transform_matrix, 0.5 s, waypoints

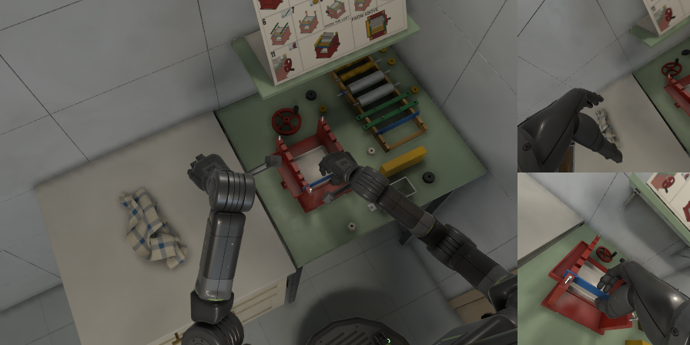R 563 -156 114, 11 1 -99, 99 -12 11, 16, tips 15 32 124, 24 62 125, 6 62 125, -10 40 65, -21 40 59. L 596 153 387, 0 0 -100, -100 0 0, 96, tips 15 12 123, 21 -106 124, 4 -106 125, -13 -107 122, -28 -104 102. Base. Camera 196 271 1329, 37 -20 -91, -54 -84 -3
right matrix: 0.113 0.987 0.114 0.563 0.993 -0.115 0.010 -0.156 0.023 0.112 -0.993 0.114; gripper: 0.016; thumb: 0.015 0.032 0.124; index: 0.024 0.062 0.125; middle: 0.006 0.062 0.125; ring: -0.010 0.040 0.065; little: -0.021 0.040 0.059
left matrix: 0.000 -1.000 -0.002 0.596 -1.000 0.000 0.000 0.153 0.000 0.002 -1.000 0.387; gripper: 0.096; thumb: 0.015 0.012 0.123; index: 0.021 -0.106 0.124; middle: 0.004 -0.106 0.125; ring: -0.013 -0.107 0.122; little: -0.028 -0.104 0.102
base: 0.000 0.000 0.000

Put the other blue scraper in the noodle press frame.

right matrix: 0.110 0.990 0.083 0.577 0.994 -0.111 0.012 -0.240 0.021 0.081 -0.996 0.145; gripper: 0.015; thumb: 0.015 0.031 0.123; index: 0.024 0.063 0.125; little: -0.021 0.039 0.059
left matrix: 0.000 -1.000 -0.001 0.596 -1.000 0.000 0.000 0.153 0.000 0.001 -1.000 0.387
